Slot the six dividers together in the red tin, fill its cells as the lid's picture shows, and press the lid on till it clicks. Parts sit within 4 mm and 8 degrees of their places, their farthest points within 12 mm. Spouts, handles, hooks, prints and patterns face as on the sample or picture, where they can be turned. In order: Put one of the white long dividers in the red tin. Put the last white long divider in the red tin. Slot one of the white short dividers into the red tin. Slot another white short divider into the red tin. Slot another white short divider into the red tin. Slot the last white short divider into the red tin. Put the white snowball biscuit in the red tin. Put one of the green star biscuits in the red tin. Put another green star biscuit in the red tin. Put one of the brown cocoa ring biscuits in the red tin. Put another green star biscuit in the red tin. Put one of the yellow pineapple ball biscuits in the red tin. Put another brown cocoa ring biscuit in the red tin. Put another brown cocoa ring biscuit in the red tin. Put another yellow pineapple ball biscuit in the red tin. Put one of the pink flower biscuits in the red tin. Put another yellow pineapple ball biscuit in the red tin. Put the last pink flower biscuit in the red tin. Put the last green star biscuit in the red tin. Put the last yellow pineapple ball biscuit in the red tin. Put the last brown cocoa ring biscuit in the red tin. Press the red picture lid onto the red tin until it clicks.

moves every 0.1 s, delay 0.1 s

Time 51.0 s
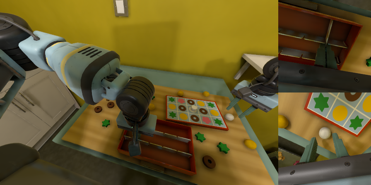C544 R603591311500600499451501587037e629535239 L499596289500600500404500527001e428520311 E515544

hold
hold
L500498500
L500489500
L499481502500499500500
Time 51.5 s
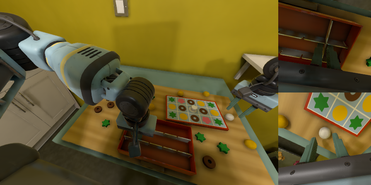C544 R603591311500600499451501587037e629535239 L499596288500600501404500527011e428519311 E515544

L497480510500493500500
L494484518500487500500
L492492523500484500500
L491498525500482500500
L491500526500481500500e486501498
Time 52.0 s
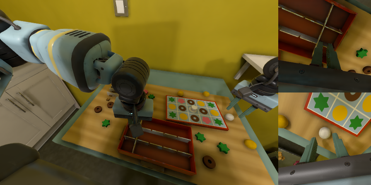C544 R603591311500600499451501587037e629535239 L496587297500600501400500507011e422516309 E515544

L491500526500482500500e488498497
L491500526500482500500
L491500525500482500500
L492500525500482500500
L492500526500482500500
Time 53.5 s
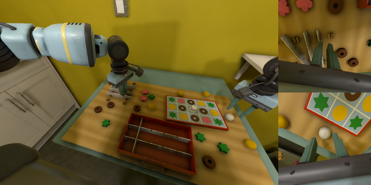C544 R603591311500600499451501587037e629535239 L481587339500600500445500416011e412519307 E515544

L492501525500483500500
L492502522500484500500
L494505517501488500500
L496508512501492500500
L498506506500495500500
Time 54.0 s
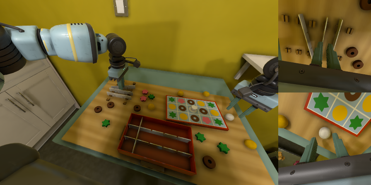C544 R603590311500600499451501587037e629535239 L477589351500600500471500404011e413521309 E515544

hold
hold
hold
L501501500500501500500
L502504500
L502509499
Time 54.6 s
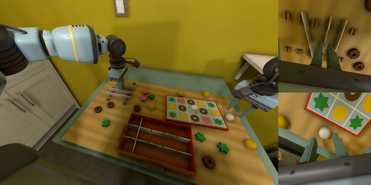C544 R603591311500600499451501587037e629535239 L477590352500600500473500404011e414522309 E515544

L501513499e502502501
L500514500
L500511500
L500507500
hold
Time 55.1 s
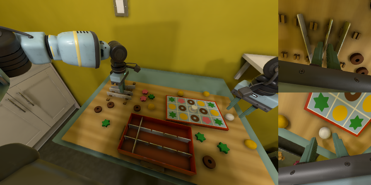C544 R603590311500600499451501587037e629535239 L478596352500600500473500404011e415524310 E515544

L500500500
L500500500500500500489
hold
hold
hold
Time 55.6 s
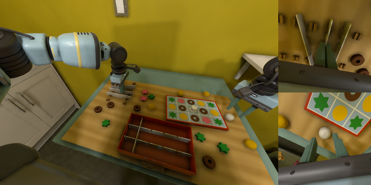C544 R603590311500600499451501587037e629535239 L478597352500600500473500404001e415524310 E515544

L500498500
L500489500
L500479499500501499500
L503472493500505500500
L507471486500509500500
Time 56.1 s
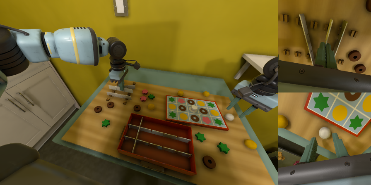C544 R603590311500600499451501587037e629535239 L478591351500600500472500404001e414523309 E515544

L511481480501514500500e499488496
L512493475500517500500e500491497
L513500472500519500500
L513500473500519500500
L513500473499518500500
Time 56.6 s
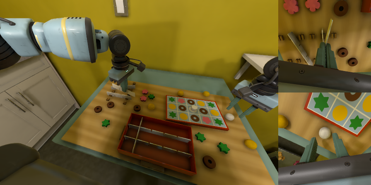C544 R603590311500600499451501587037e629535239 L484584338500600501444501417001e413517307 E515544

L514500472499518500500
L514501472500519500500
L514501473500519500500
L513500473500519500500e509496501
L513500473500518500500e510493500
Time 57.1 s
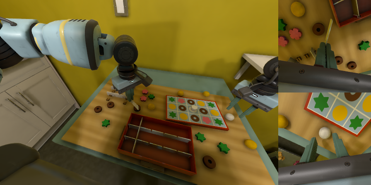C544 R603590311500600499451501587037e629535239 L491584325500600500421501439001e416517308 E515544

L514500472500518500500e511496501
L513501472500519501500e512499502
L513500473500519500500e513499502
L514500473499518500500e513498502
L513500473499518500500
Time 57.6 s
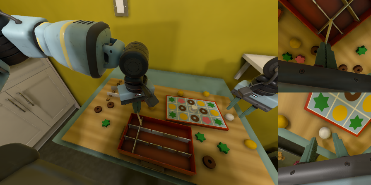C544 R603591311500600499451501587037e629535239 L499584308500600501403500474001e422515309 E515544

L513500473500519500500
L514500473500519500500
L514500472499518500500
L513500474499517500500
L511501476500516500500
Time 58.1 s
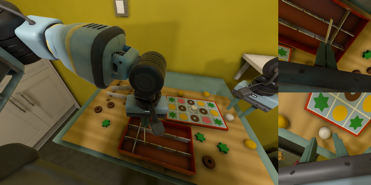C544 R603591311500600499451501587037e629535239 L506584293500600500400500509001e431515310 E515544

L509503481500513500500
L507504486500510500500e512498499
L504502493
hold
hold
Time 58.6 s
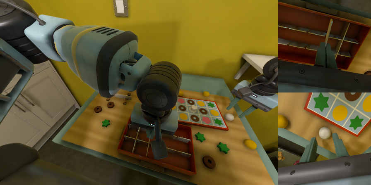C544 R603591311500600499451501587037e629535239 L510585285500600500404500527001e438514309 E515544

hold
hold
L500503500
L500506500
L500510500
L500513500
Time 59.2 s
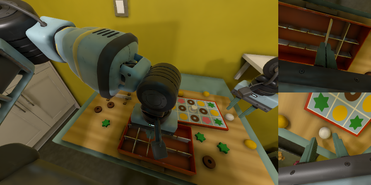C544 R603591311500600499451501587037e629535239 L510586285500600500404500527001e439515310 E515544

L500514500
L500512500
L500510500
L500508500
L500506500
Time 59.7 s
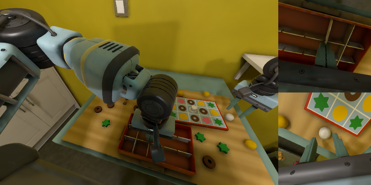C544 R603591311500600499451501587037e629535239 L510592285500600500404500527001e440518311 E515544

L500506500
L500507500
L500507500
L500507500
L500507501
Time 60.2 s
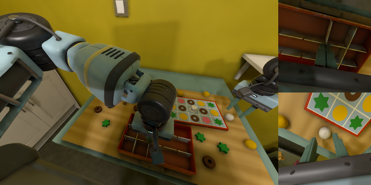C544 R603591311500600499451501587037e629535239 L510595285500600500404500527001e440520311 E515544

hold
hold
hold
hold
L500504501
L500502501500500500510
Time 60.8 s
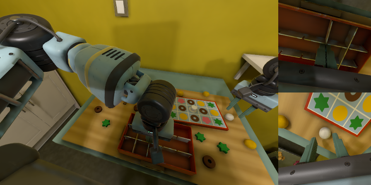C544 R603591311500600499451501587037e629535239 L510596285500600500404500527001e440520312 E515544

L500501500
L500500500
hold
L500498500
L500490500
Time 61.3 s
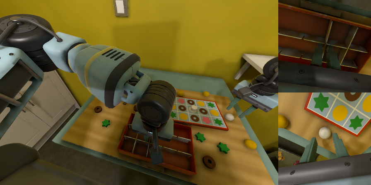C544 R603591311500600499451501587037e629535239 L510596285500600500404500527011e440520311 E515544

L499481502500502500500e496487496
L494480509500507500500
L488485517500513500500
L485492522499516500500
L484497524500518501500
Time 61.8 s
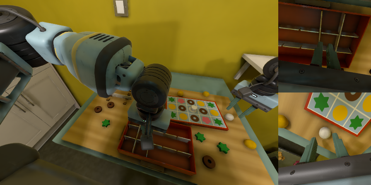C544 R603591311500600499451501587037e629535239 L507588290500600500408500540011e435517310 E515544

L485500524500518501500
L485500523500518500500
L484500524500518500500
L483500525500519500500
L484500524500518500500e482505498
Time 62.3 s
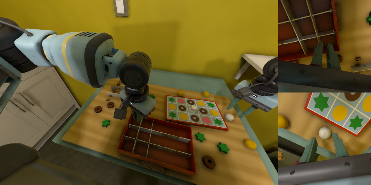C544 R603591311500600499451501587037e629535239 L498587304500600500427500569011e423521311 E515544

L485500524500518500500e484502497
L484500524501519500500
L484500524501518500500
L484500524500518500500
L484500524500519501500
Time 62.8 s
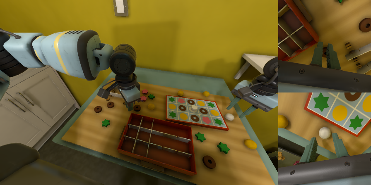C544 R603590311500600499451501587037e629535239 L489587317500600500455500589011e413524309 E515544

L484500524500519501500
L485500524500518500500
L485500524500518500500
L484500524501518500500e491501497
L484500524501518500500
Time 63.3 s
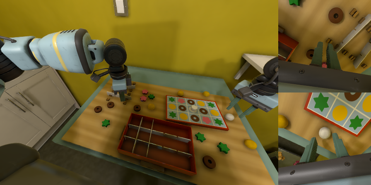C544 R603590311500600499451501587037e629535239 L480587330499600500489500599011e407528308 E515544

L484500524500518500500
L485502523500518500500
L486502521501517500500
L489505516500513500500
L493507511500508500500
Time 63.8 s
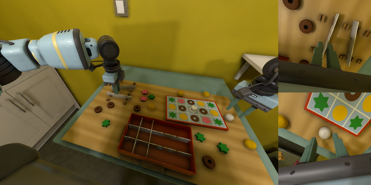C544 R603591311500600499451501587037e629535239 L472588343500600500521500598011e404530307 E515544

L497505506501504500500
L499502502
L500500500500500500500
L500500500
L500501500
L500508500
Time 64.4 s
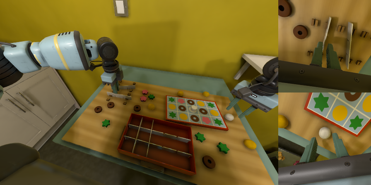C544 R603591311500600499451501587037e629535239 L471590345500600500527500596011e403531307 E515544

L499515499
L499516499e501505502
L500513500e501502501
L501506500500500500500
L500502500
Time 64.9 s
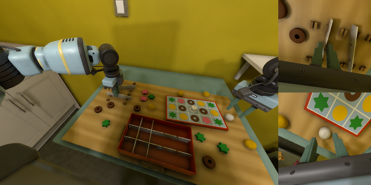C544 R603591311500600499451501587037e629535239 L471596345500600500527500596011e403533308 E515544

L500500500500500500489
hold
hold
hold
L500498500
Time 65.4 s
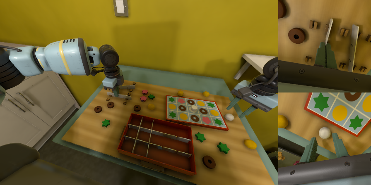C544 R603591311500600499451501587037e629535239 L471597345500600500527500596001e403533308 E515544

L500490500
L501480499500499500500
L505472494500495500500
L510471487500491500500
L515481481500487500500
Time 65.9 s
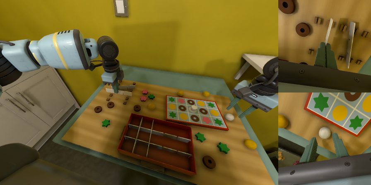C544 R603591311500600499451501587037e629535239 L472589344500600500523500597001e404530307 E515544

L519493476499483500500e510490502
L521499474499481500500
L522500474500481500500
L521500474500482500500
L521500474500482500500
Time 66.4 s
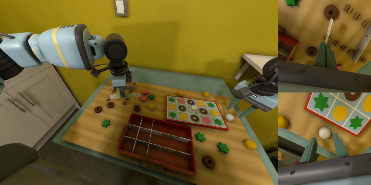C544 R603591311500600499451501587037e629535239 L483584330500600500489500599001e408526308 E515544

L521500474500481500500
L521500475500481500500e517490502
L522500474500481500500
L521500474499481500500
L521500474499481499500
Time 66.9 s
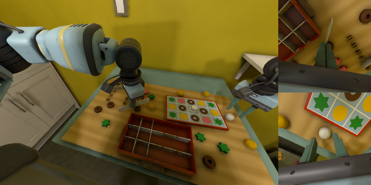C544 R603590311500600499451501587037e629535239 L495584315499600500455499589001e417521310 E515544

L521500474500481500500
L521500474500481500500
L521500475500482500500
L521500475500481500500
L521500475500481499500e525491498
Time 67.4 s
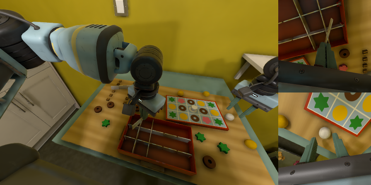C544 R603590311500600499451501587037e629535239 L506584301499600500426500568001e429518311 E515544

L521500474500481499500e527489496
L521500474500482500500
L520501475500482500500
L519501478500483500500
L515502482500487500500
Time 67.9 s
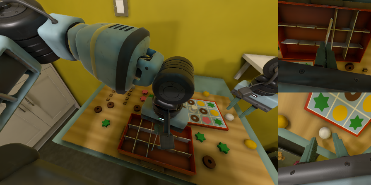C544 R603591311500600499451501587037e629535239 L518584287500600500408500538001e444514309 E515544

L510503487499491499500
L505502494499495499500
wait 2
L500500500
hold
L500503500
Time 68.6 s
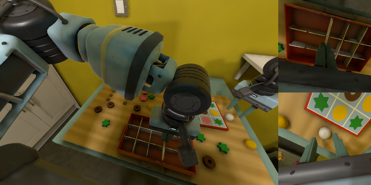C544 R603591311500600499451501587037e629535239 L522585282500600499404500527001e450513308 E515544

L500506500
L501510499
L501513500
L500514500e504503500
L499512500501500500500
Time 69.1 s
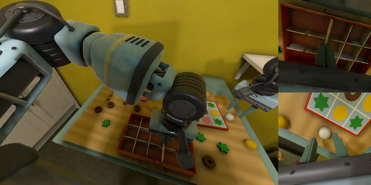C544 R603591311500600499451501587037e629535239 L522590282500600499404500527001e451515308 E515544

L500509500
R500500500 L500507500
L500506501
L500505500
L500506500
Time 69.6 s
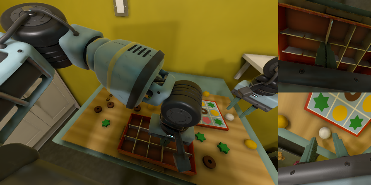C544 R603590311500600499451501587037e629535239 L522594282500600500404500527001e452516308 E515544

L500507500
L500507500
L500506500
L500506500
hold
hold
